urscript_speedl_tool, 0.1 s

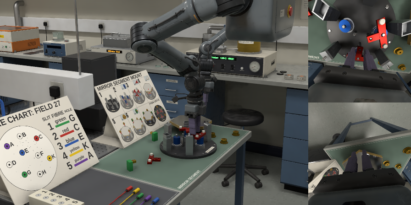R 233 601 2039, -9 98 -15, 85 0 -53, 18. L 162 607 1680, 0 100 0, 53 0 85, 27. Base. Camera 695, -1 27 96, 100 2 0

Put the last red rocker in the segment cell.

speedl(in_tool([0.000, 0.000, 0.000, 0.00, 0.00, 0.00]), a=5) # right
rq_move(206) # right
speedl(in_tool([0.016, -0.038, -0.170, -0.01, 0.00, -0.09]), a=5) # left
rq_move(182) # left
set_base([0.000, 0.000, 0.00])
